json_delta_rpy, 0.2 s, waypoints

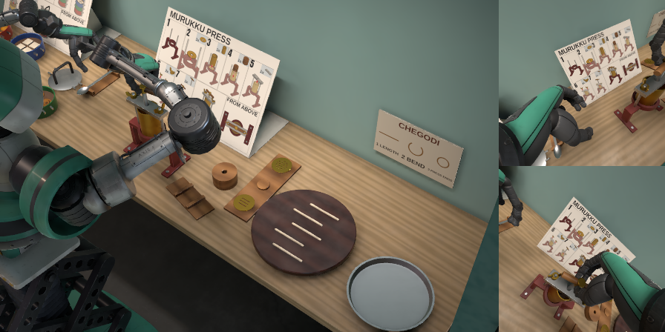R 462 -1 261, 1 1 -100, 100 8 1, 13, tips 15 33 124, 23 60 125, 6 62 125, -10 42 56, -22 42 51. L 481 220 223, -8 -38 -92, -98 20 1, 42, tips 15 -18 124, 24 -75 125, 7 -75 125, -10 -41 66, -22 -39 59. Base. Camera -408 -1111 1445, 51 44 -74, 62 -78 -4

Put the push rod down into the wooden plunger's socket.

{"right": {"position": {"x": -0.1, "y": 0.0, "z": -7.1}, "rotation": {"roll": 0.0, "pitch": 0.1, "yaw": -5.5}, "grip": 0.00, "thumb": {"thumb_x": 1.0, "thumb_y": 8.1, "thumb_z": -3.0}, "index": {"index_x": -0.6, "index_y": -3.5, "index_z": -1.2}, "middle": {"middle_x": -0.2, "middle_y": -5.0, "middle_z": -2.0}, "ring": {"ring_x": 0.3, "ring_y": -0.1, "ring_z": 0.0}, "little": {"little_x": 0.7, "little_y": -0.9, "little_z": 0.8}}, "left": {"position": {"x": 0.2, "y": 0.1, "z": -0.1}, "thumb": {"thumb_x": -0.2, "thumb_y": 0.0, "thumb_z": 0.0}, "index": {"index_x": -0.2, "index_y": -0.5, "index_z": 0.0}, "ring": {"ring_x": 0.0, "ring_y": 0.0, "ring_z": -0.4}, "little": {"little_x": 0.2, "little_y": 0.0, "little_z": 0.0}}}
